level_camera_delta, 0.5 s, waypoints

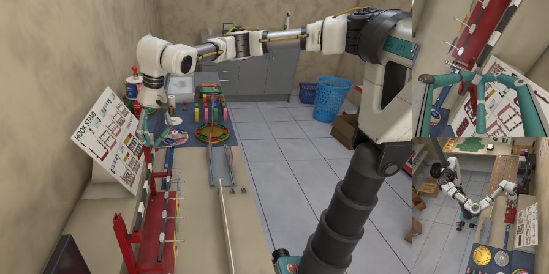R -184 450 646, -17 98 -1, -98 -17 -6, 6, tips 0 -18 198, 5 3 199, -3 3 199. Base. Camera 760, 0 55 83, 100 0 0

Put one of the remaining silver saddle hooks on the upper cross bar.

R501506500500502500511t500519493i477486488m524485487 B500500500
